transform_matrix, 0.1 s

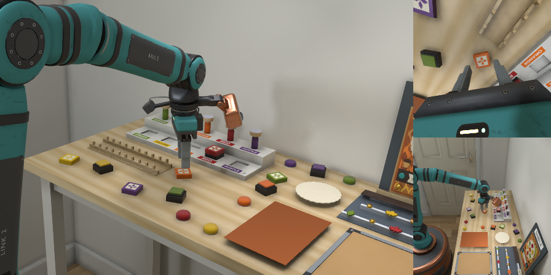R 689 61 847, 2 -2 -100, 71 70 0, 50. Base. Camera -275 -630 1380, 78 51 -37, 56 -83 5
matrix: -0.703 0.711 0.021 0.689 0.710 0.704 -0.025 0.061 -0.032 -0.002 -0.999 0.847; gripper: 0.050
base: 0.000 0.000 0.000

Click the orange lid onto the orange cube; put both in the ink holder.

matrix: -0.705 0.709 0.021 0.689 0.709 0.705 -0.025 0.061 -0.032 -0.003 -0.999 0.842
